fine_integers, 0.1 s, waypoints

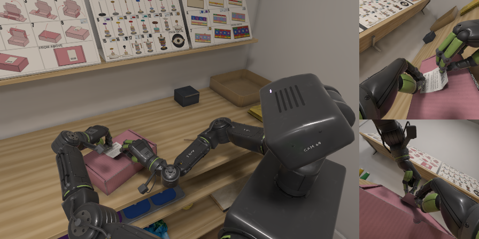R 587 -11 857, 88 0 -47, 47 -1 88, 0, tips 14 44 122, 23 53 125, 6 53 125, -10 43 56, -22 41 51. L 668 6 855, 12 -35 -93, -32 87 -38, 0, tips 16 -41 123, 24 -50 125, 6 -49 125, -10 -41 60, -22 -40 54. Base. Camera 27 387 1466, 49 -66 -57, -79 -61 2
58680,-1105,85672,15638,15553,9424,0,1448,4430,12229,2304,5266,12469,646,5290,12471,-1000,4312,5607,-2181,4146,5079,66795,562,85498,-5230,29796,-5820,0,1580,-4148,12301,2380,-5029,12547,569,-4863,12478,-1014,-4139,6037,-2155,-4027,5430,0,0,0

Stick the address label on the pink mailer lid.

58718,-1137,85737,15638,15543,9414,97,2057,7284,10699,1878,3209,11303,347,2801,10490,-1022,4260,5568,-2142,4146,5074,66832,-830,83871,-5234,29767,-5831,0,1664,-4367,12297,2371,-4904,12553,571,-4839,12473,-1037,-4187,5960,-2162,-4094,5340,57,-3,-1
